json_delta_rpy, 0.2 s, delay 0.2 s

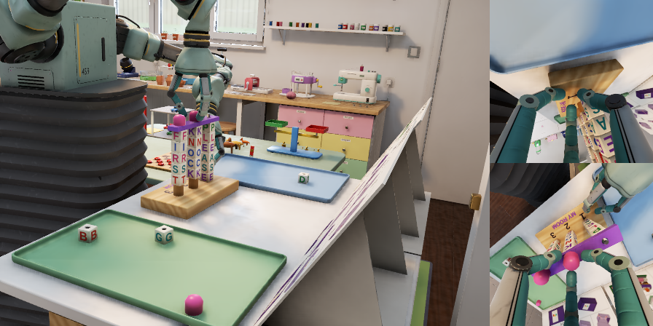R 407 -104 215, 0 0 -100, 98 20 0, 35, tips 0 -25 146, 22 13 146, -22 13 146. L 397 3 53, 11 -61 -79, 98 18 0, 22, tips 0 19 147, 17 -10 146, -16 -9 147. Base. Camera 701 -1089 395, -16 95 -28, 98 18 5

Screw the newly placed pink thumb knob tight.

{"right": {"position": {"x": 0.0, "y": 0.1, "z": -0.3}, "rotation": {"roll": -0.3, "pitch": -0.2, "yaw": 25.6}, "grip": 0.25}, "left": {"grip": 0.18}}
